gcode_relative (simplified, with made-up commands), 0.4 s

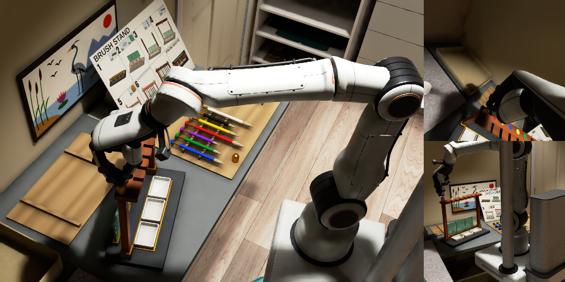R 552 165 1252, 0 -1 -100, 99 11 0, 0, tips 21 59 176, 34 72 178, 9 73 177, -14 58 88, -30 56 80. Base. Camera 221 838 2159, 13 -67 -73, -96 -26 7

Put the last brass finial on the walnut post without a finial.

G91 G1 X-0.4 Y-0.9 Z8.4
M100 (thumb) 0.2 -4.6 0.1
M100 (index) 1.0 4.7 0.3
M100 (middle) 0.3 5.0 0.2
M100 (ring) 0.1 -0.2 1.2
M100 (little) 0.5 0.0 1.2
